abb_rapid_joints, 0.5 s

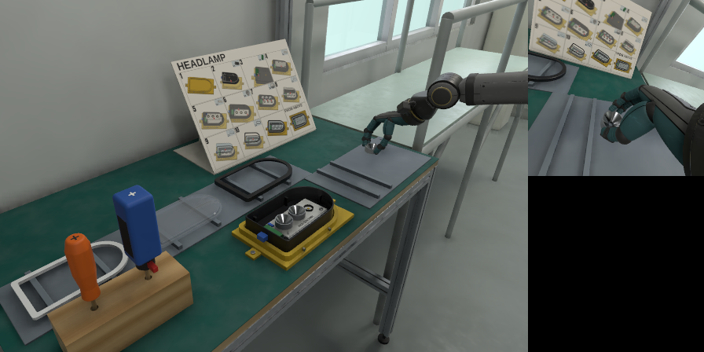R joints 60 48 62 82 -49 33 44, 631 -129 81, 18 34 -92, 89 -45 1, 29, tips 12 17 104, 20 58 105, 5 60 105. Torso joints 420. Base. Camera 234 693 507, 59 -63 -51, -73 -68 1
MoveAbsJ [59.8,47.9,62.5,82.0,-49.1,33.0,43.8], vmax, fine, tool0;
g_MoveTo 29.1;
Set_thumb [12.3,17.4,104.0];
Set_index [19.7,58.0,105.4];
Set_middle [4.7,60.3,105.3];
Set_torso [419.6];
Set_base [0.0,0.0,0.0];

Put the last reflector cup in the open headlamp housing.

MoveAbsJ [50.0,47.6,66.3,85.6,-51.3,33.5,44.1], vmax, fine, tool0;
g_MoveTo 14.4;
Set_thumb [12.3,33.4,100.1];
Set_index [19.2,51.9,103.5];
Set_middle [4.6,51.5,102.6];
Set_base [0.0,-0.1,0.0];
